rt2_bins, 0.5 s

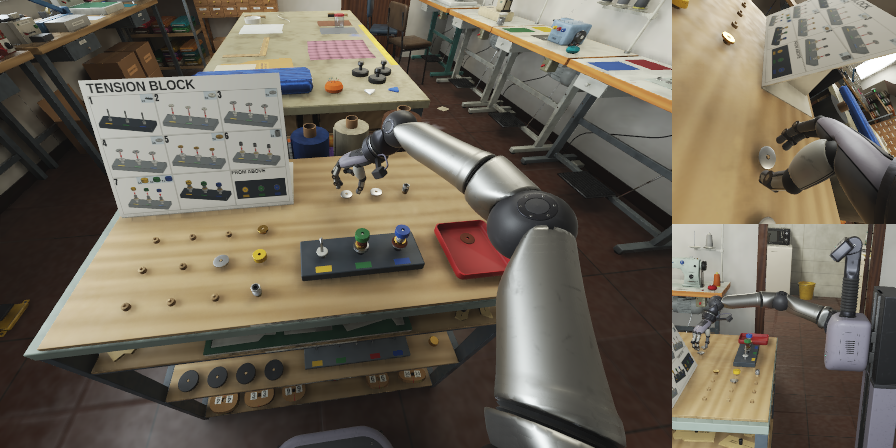R 650 -106 46, 1 1 -100, 57 82 2, 41, tips 13 13 105, 20 66 106, 5 66 105, -8 34 55. Base. Head -7 47. Camera 131 -11 471, 68 -8 -73, -12 -99 0

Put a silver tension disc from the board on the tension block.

0 129 129 126 128 129 128 128 128 128 128 128 128 128 128 128 128 128 128 128 128 128 128 128 128
